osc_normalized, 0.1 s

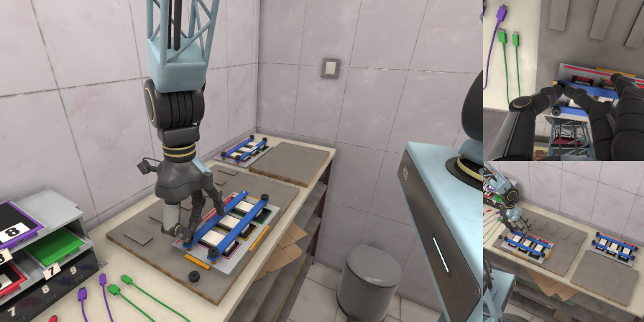R 569 68 77, 0 0 -100, -3 -100 0, 0, tips 0 -13 175, 30 94 176, 0 9 178, -30 94 176. Camera 309 418 447, 33 -84 -43, -93 -37 1

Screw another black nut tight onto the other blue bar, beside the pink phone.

[-0.002, 0.006, 0.000, 0.003, -0.013, -0.295, 1.00, 0.000, 0.000, 0.000, 0.000, 0.000, 0.000, 0.000, 0.000, 0.000, 0.000, 0.000, 0.000]
